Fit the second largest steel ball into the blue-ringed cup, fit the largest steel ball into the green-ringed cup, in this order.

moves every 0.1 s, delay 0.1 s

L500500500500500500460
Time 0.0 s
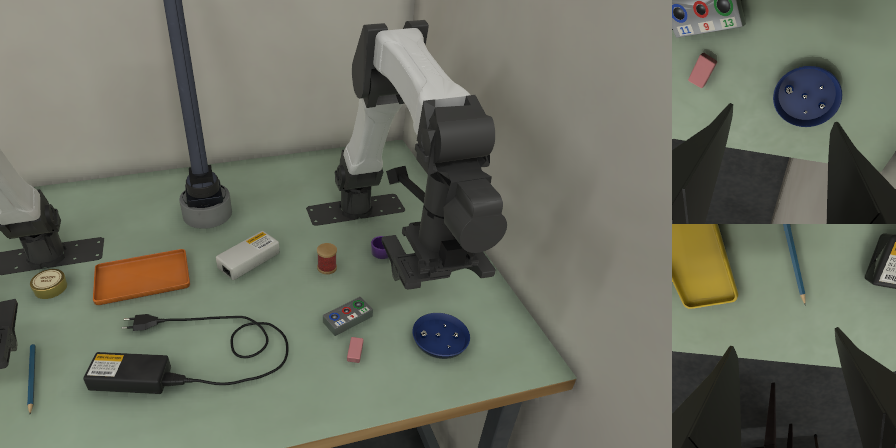C537 R387642368500600500597500525075 L531642406500600500597500525075

L504503499500500500460
L509507497500500500460
L517514494
L525522491501499499500
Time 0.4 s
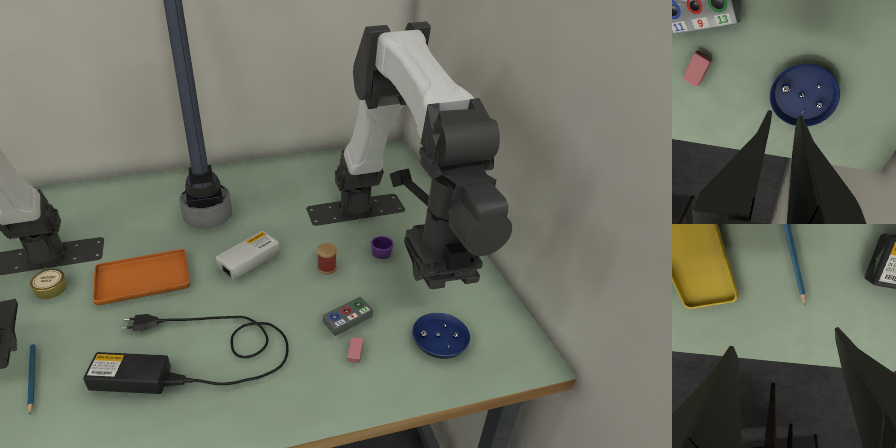C537 R387642368500600500597500525075 L533644405500600500597500525019

L530529490
L529534490
L524535492500500499500
L517533495
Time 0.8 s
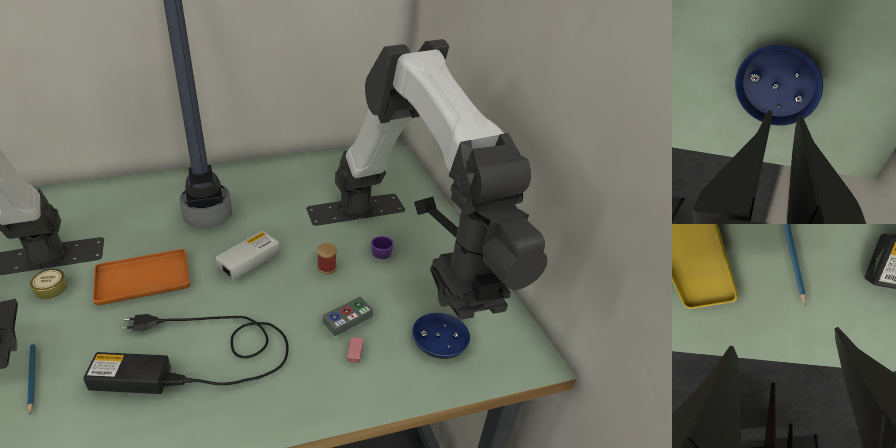C537 R387642368500600500597500525075 L543655401501600501596499527019

L510527497501499499500
L504520498
L501512499
hold
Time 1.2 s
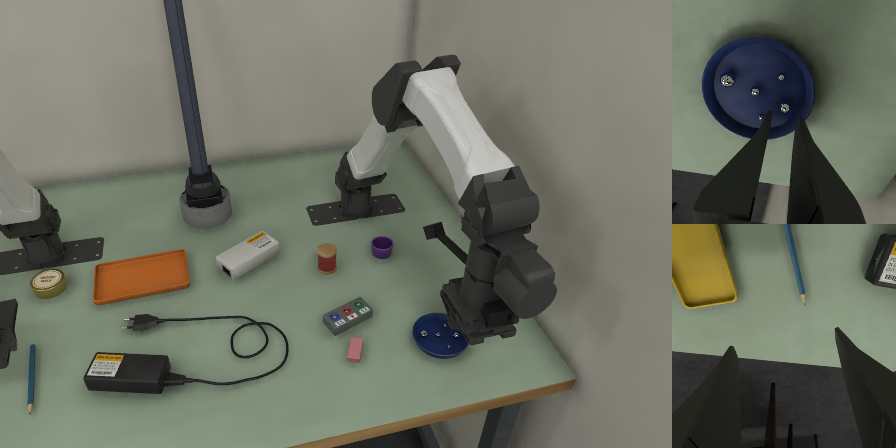C537 R387642368500600500597500525075 L547664400502600501596498527019

hold
hold
L501504500
L502508500
L501511500
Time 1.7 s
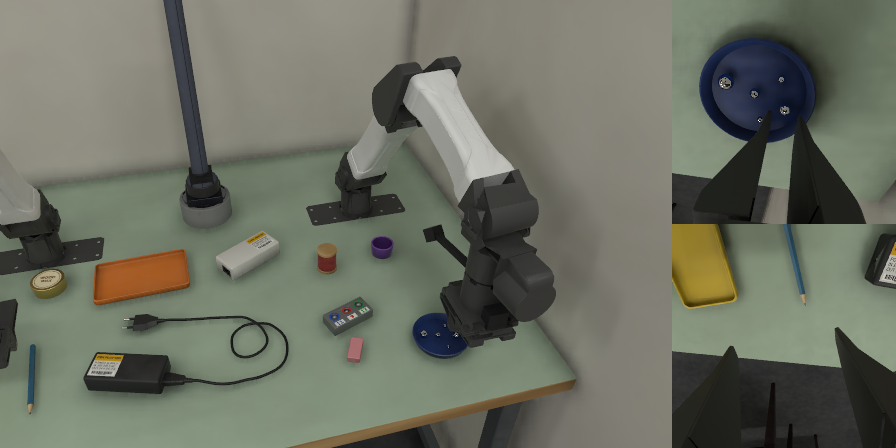C537 R387642368500600500597500525075 L547665400502600501596498527019

L501512500
L501511499
L501508499
hold
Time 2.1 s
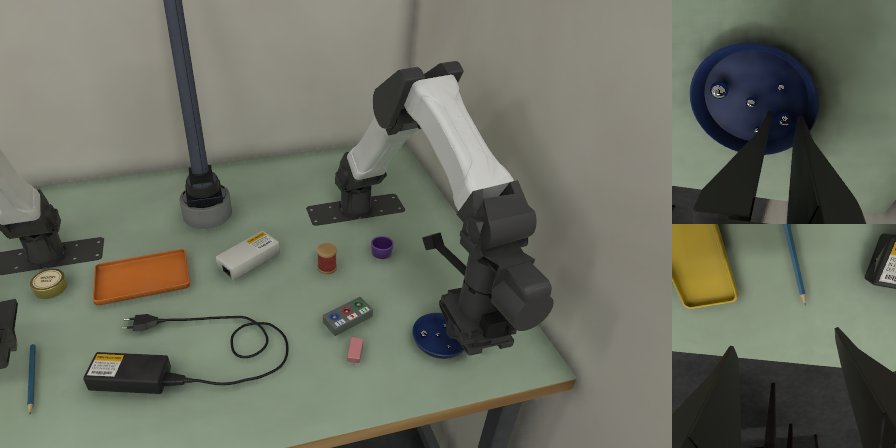C537 R387642368500600500597500525075 L547669400502600501596498527019

L501502500
hold
hold
L501501500500500499488
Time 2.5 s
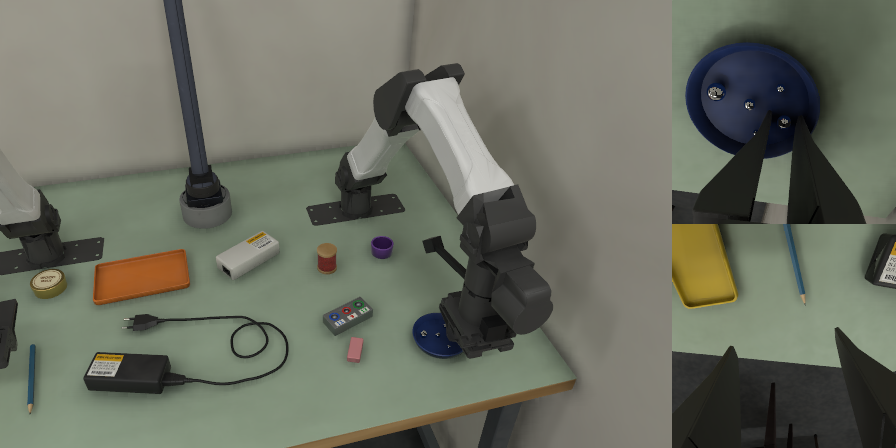C537 R387642368500600500597500525075 L547670400502600501596498528019

hold
hold
hold
L500499500500500500497
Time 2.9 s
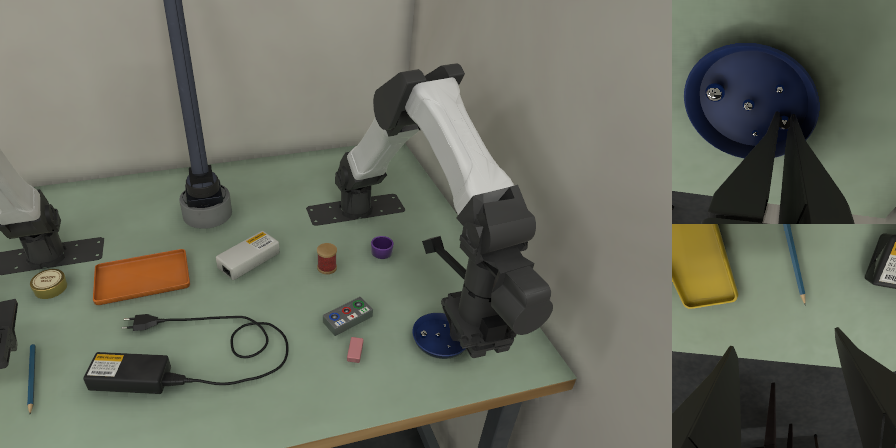C537 R387642368500600500597500525075 L547670400502600501596498528008

L500490501
L498479501
L487470503500494499500
L475468506500488499500
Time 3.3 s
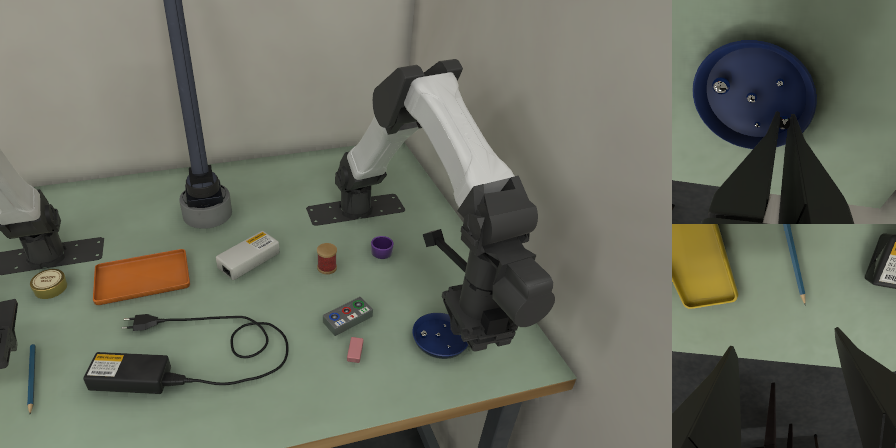C537 R387642368500600500597500525075 L546665400502600501596498528008

L460478507500485500500
L450490508500484500500
L445497509500484499500
L443499510500484499500
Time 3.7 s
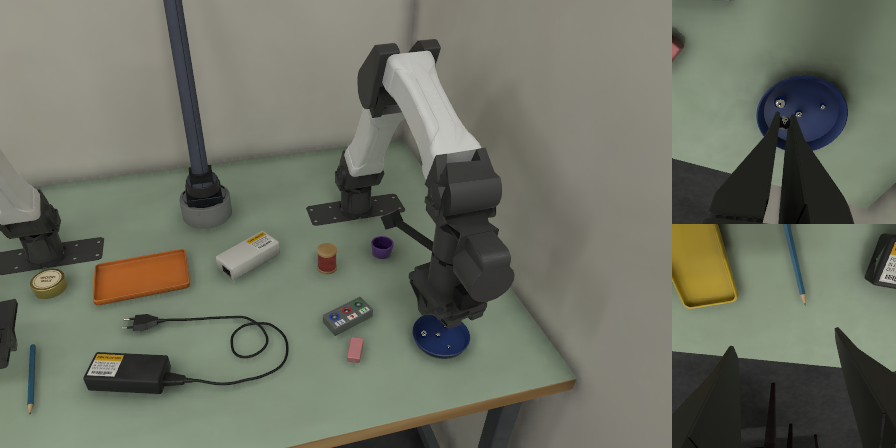C537 R387642368500600500597500525075 L531658403502600502589497546008

L442500511500484499500
L442501512500484499500
L449505511500484499500
L458510509500484500500
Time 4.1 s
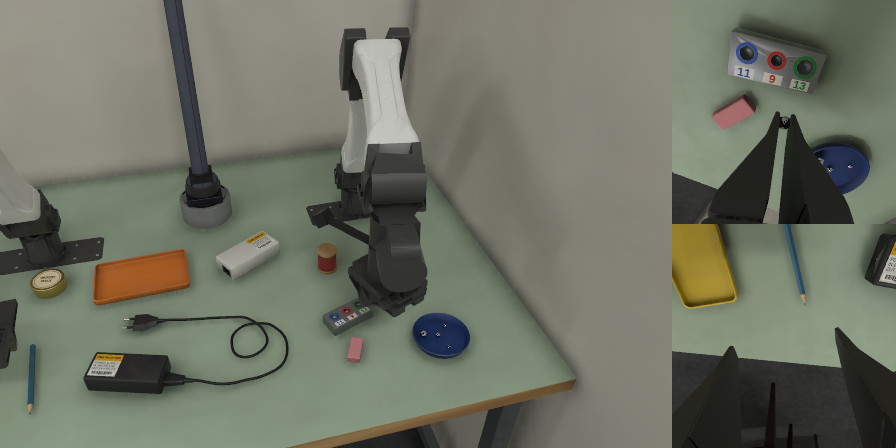C537 R387642368500600500597500525075 L509658407503600502577497563008

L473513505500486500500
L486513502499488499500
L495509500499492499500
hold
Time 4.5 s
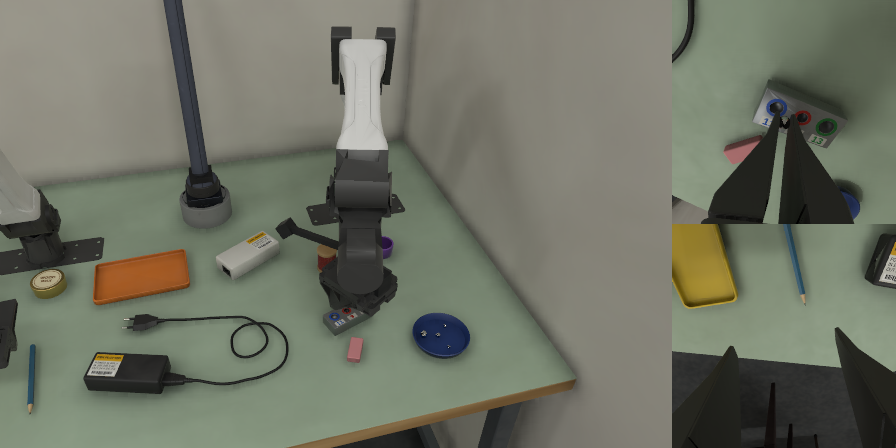C537 R387642368500600500597500525075 L500663409503600502565496576008

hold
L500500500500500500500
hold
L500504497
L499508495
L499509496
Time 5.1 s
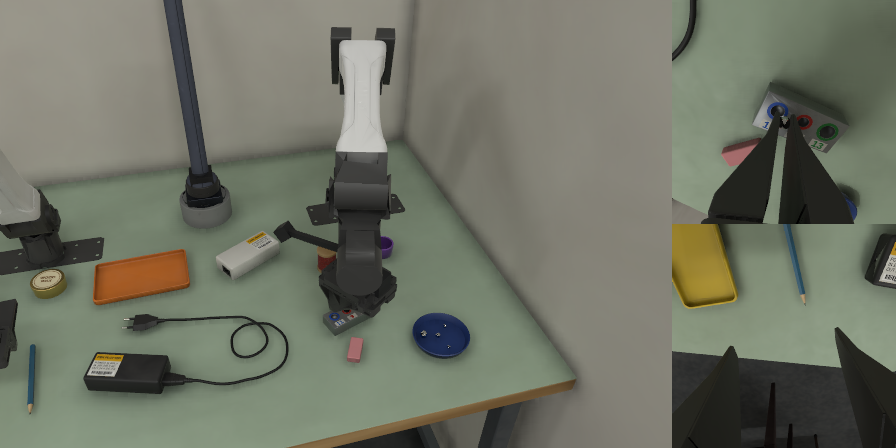C537 R387642368500600500597500525075 L499664408503600502564497577008

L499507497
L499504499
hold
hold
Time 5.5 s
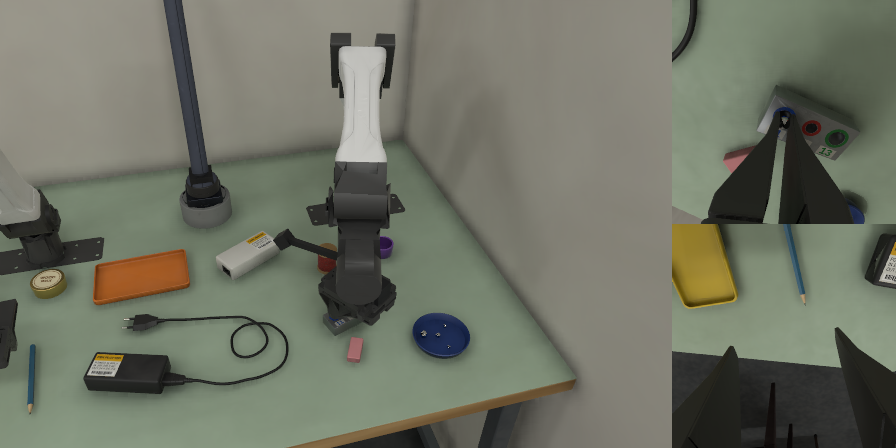C537 R387642368500600500597500525075 L499666407503600502564497577008

hold
L500501500500500500513
hold
hold
hold
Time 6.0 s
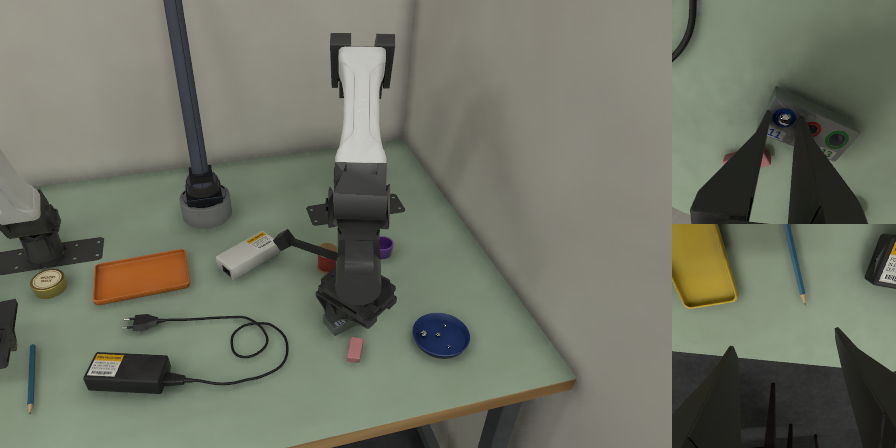C537 R387642368500600500597500525075 L499667407503600502564497577021

L500496499
L502487499
L511481496500496500500
L527478492499489500500
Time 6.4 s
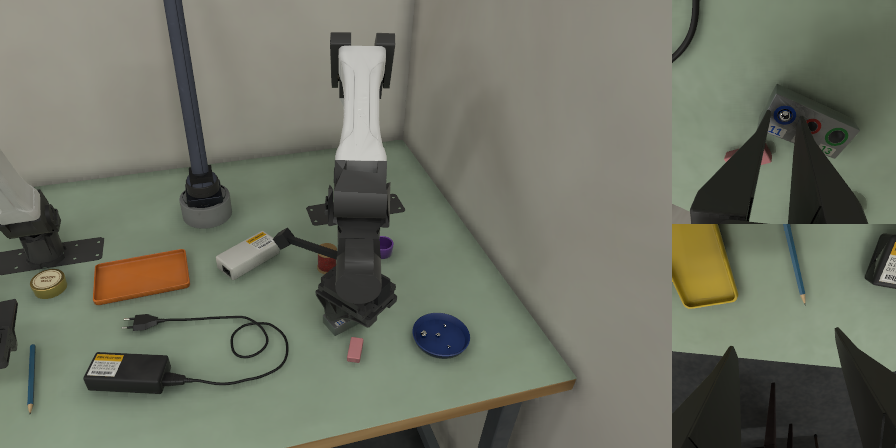C537 R387642368500600500597500525075 L499665407503600502564497577021

L541482490499484500500
L548490490499482500500
L552497489500481500500
L554501488500480500500
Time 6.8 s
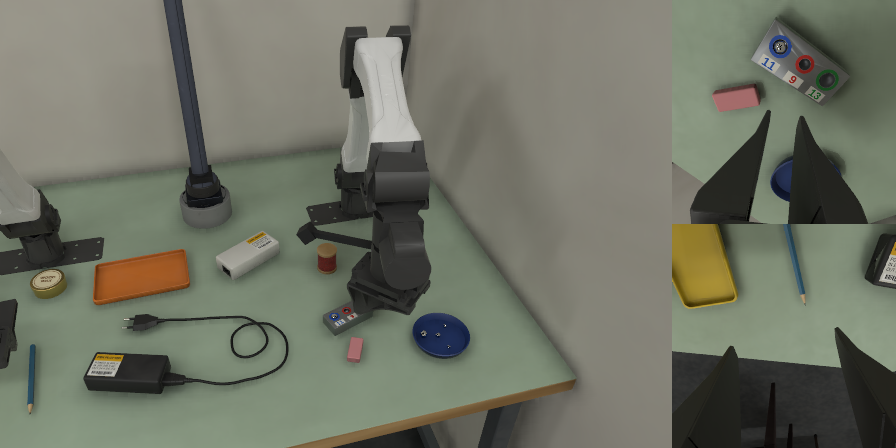C537 R387642368500600500597500525075 L512658404503600501550497587021

L550505489499480500500
L541512491499480500500
L529516494499481501500
L516516496499484501500
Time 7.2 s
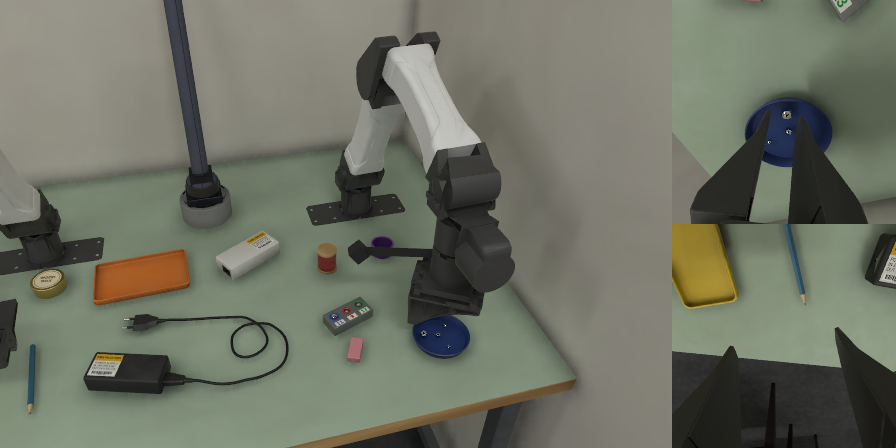C537 R387642368500600500597500525075 L531660399503600501526498597021

L507512497500488500500
L502507499
L500503500500497500500
hold
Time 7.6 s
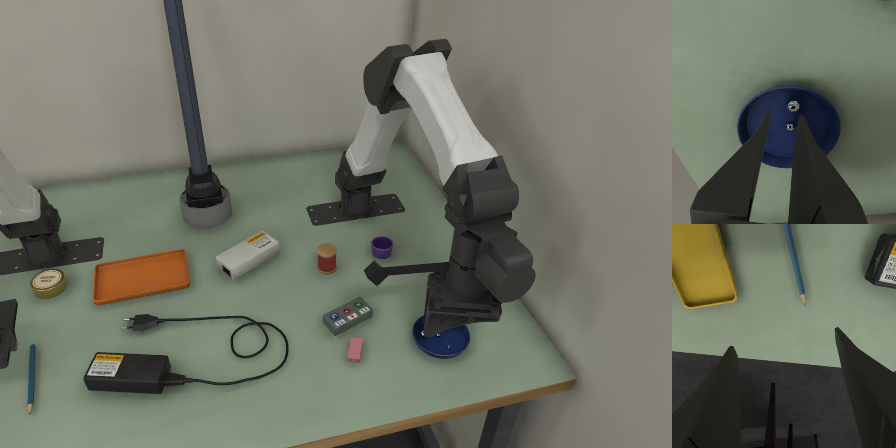C537 R387642368500600500597500525075 L535665398502600501510499600021

hold
L499502502
L498504504
L497507505
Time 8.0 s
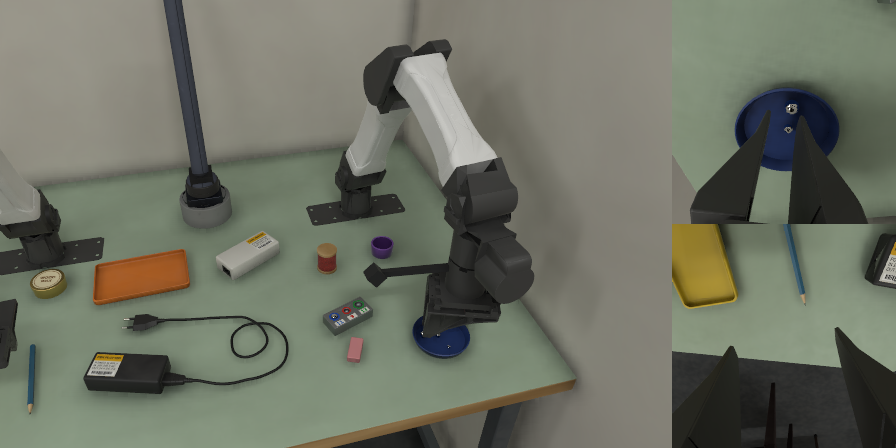C537 R387642368500600500597500525075 L535665399502600501509499600021

L498510504
L499509502
L499507500
hold
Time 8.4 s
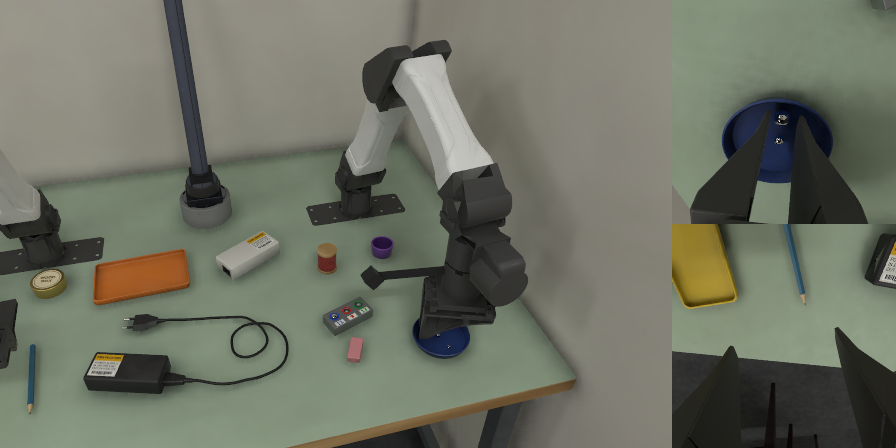C537 R387642368500600500597500525075 L534669400502600501509499600021

hold
hold
L500501499500500500487
hold
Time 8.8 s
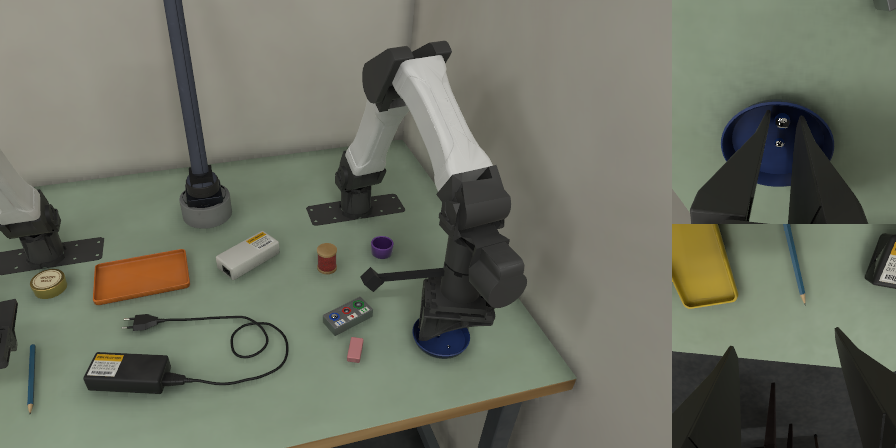C537 R387642368500600500597500525075 L534669400502600501509499600021

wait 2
L500499500500500500497
L500490500
L497481502
L484474509
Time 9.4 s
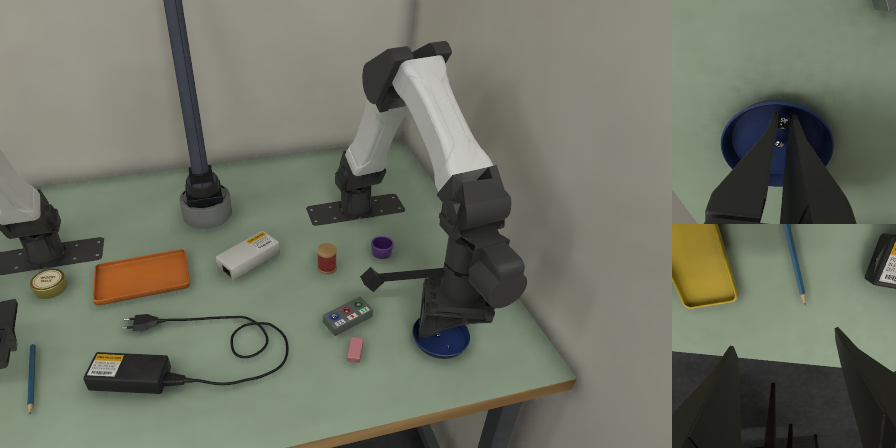C537 R387642368500600500597500525075 L534668400502600501509498600010

L470475517
L458483523
L453494526
L456503525
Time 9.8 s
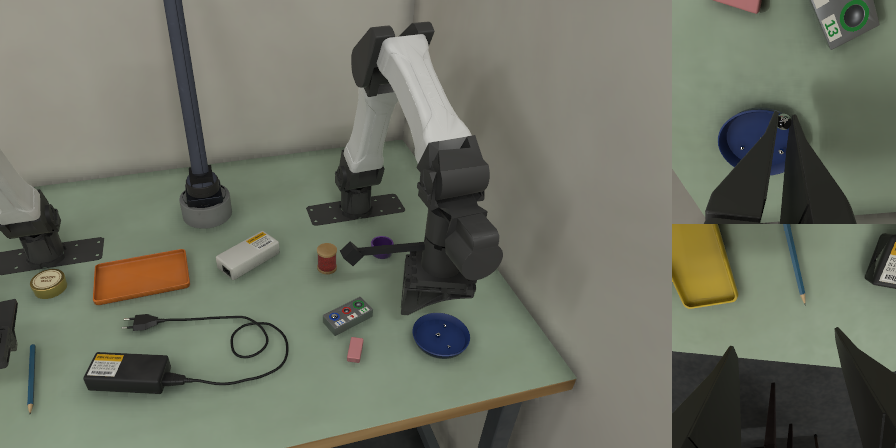C537 R387642368500600500597500525075 L522660407502600501509499600010

L462507521
L474511515
L486512508
L495509503
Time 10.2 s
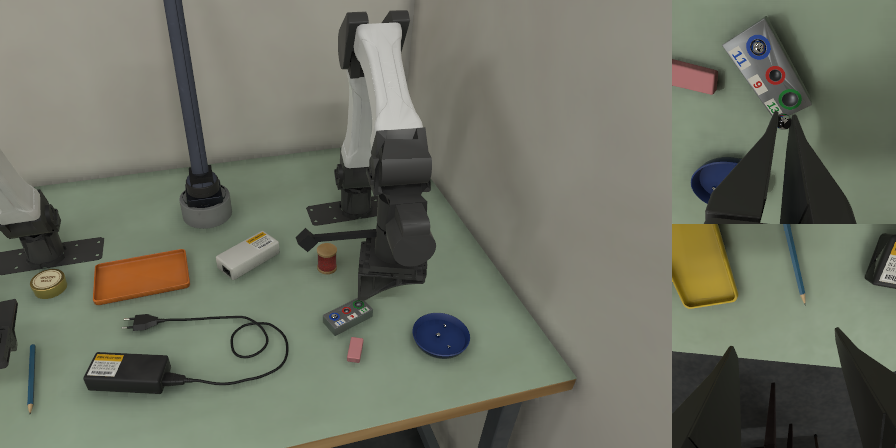C537 R387642368500600500597500525075 L510662414502600501509499600010

hold
hold
L500500500
hold
L501503500
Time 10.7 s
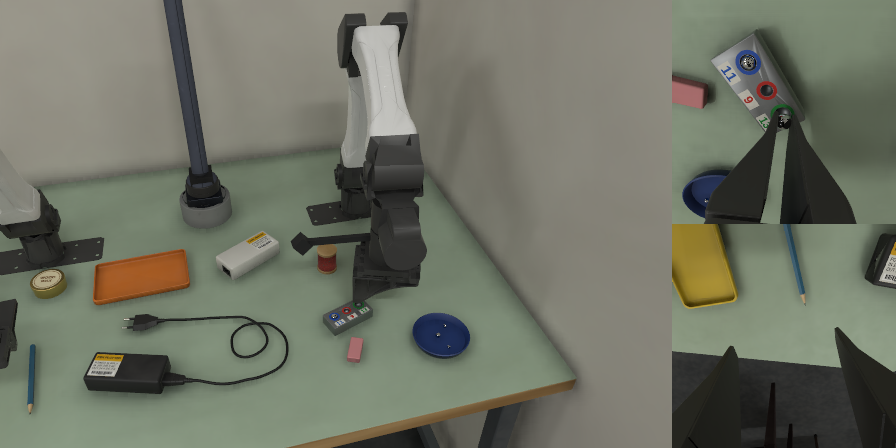C537 R387642368500600500597500525075 L508664414502600501509498600010

L502506499
L502507499
L501506500
hold
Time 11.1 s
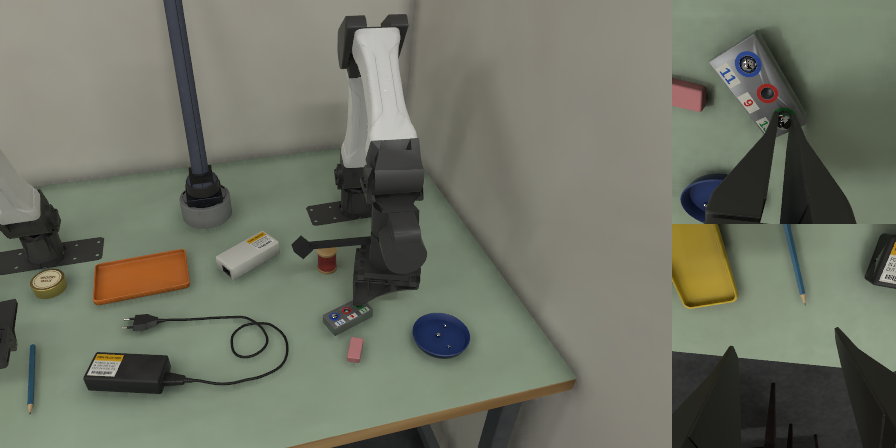C537 R387642368500600500597500525075 L509666414502600501509499600010

hold
hold
L501501500500500500514
hold
hold
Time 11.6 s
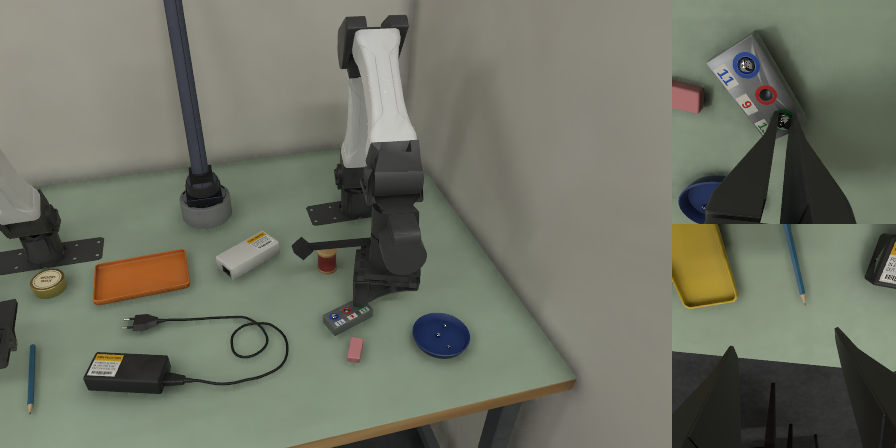C537 R387642368500600500597500525075 L509667414502600501509499600017

hold
L500499499
L501491499
L502481499
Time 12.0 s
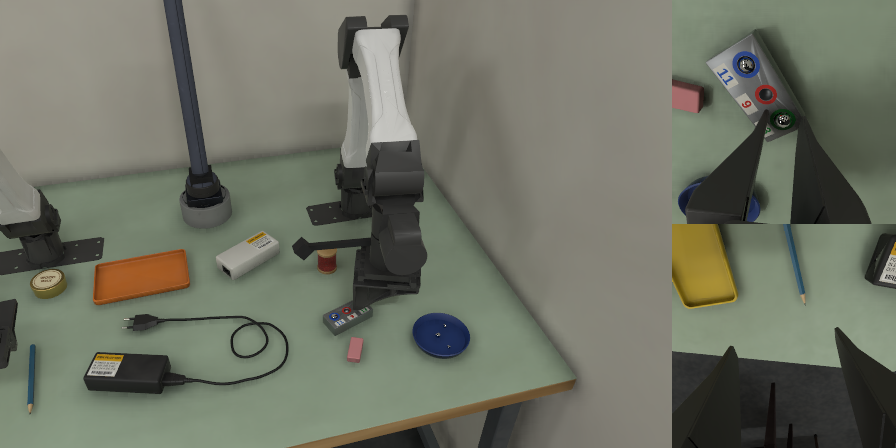C537 R387642368500600500597500525075 L509667414502600501509499600024

L501466499
L500455500
L500453501
L500459503
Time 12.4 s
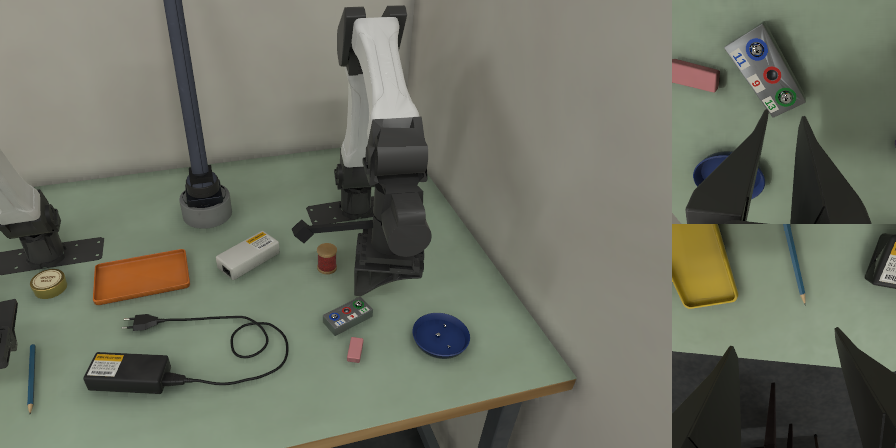C537 R387642368500600500597500525075 L509655414502600501509499600024

L499469503
L500479502
L500489501
hold
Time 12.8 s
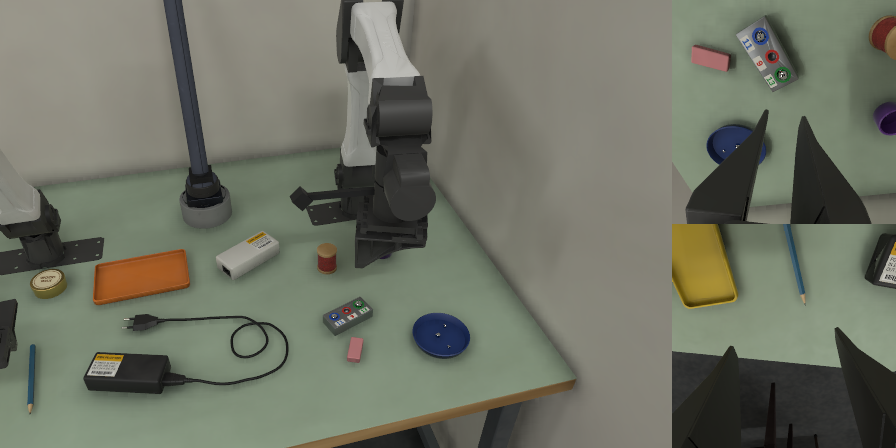C537 R387642368500600500597500525075 L509643415502600501509499600024

hold
hold
hold
hold
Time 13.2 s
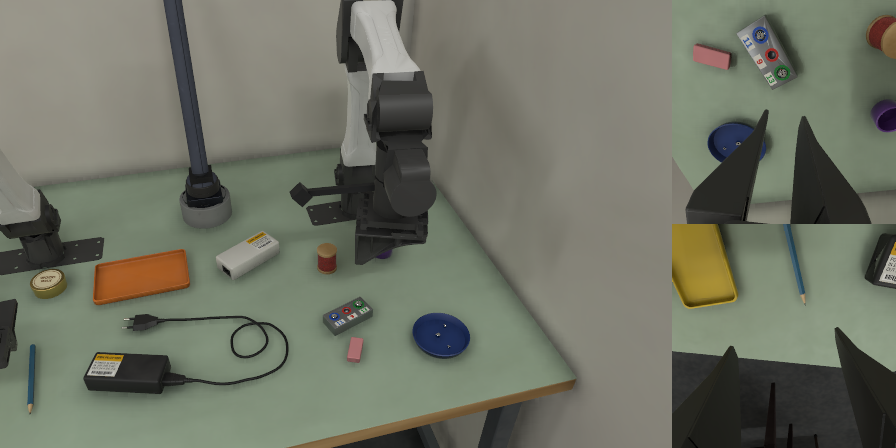C537 R387642368500600500597500525075 L509642415502600501509499600024

hold
hold
hold
hold
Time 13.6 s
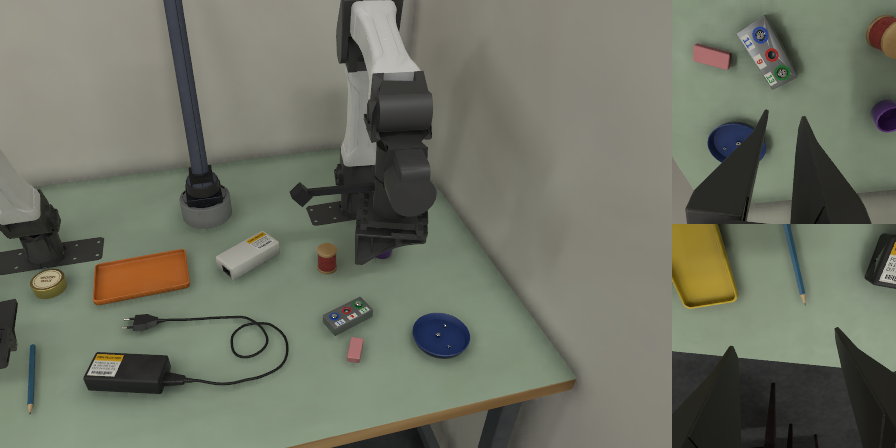C537 R387642368500600500597500525075 L509642415502600501509499600024

done
